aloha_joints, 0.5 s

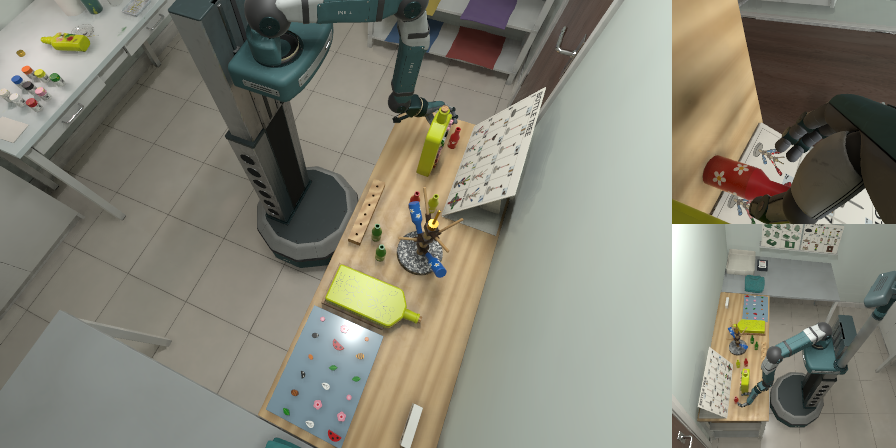R joints -31 85 98 -64 -65, 539 261 84, 77 -17 -62, 22 98 0, 51, tips 15 14 125, 21 80 126, 4 80 126. Torso joints 858. Base. Camera 578 -659 1163, -21 34 -91, 91 42 -6
[-0.543, 1.491, 1.715, -1.122, -1.128, 0.53, 0.015, 0.014, 0.125, 0.021, 0.080, 0.126, 0.004, 0.080, 0.126, 0.858, 0.000, 0.000, 0.000]

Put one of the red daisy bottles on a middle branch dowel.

[-0.522, 1.584, 1.564, -1.064, -1.131, 0.53, 0.015, 0.013, 0.125, 0.021, 0.080, 0.126, 0.004, 0.080, 0.126, 0.858, 0.000, 0.000, 0.001]
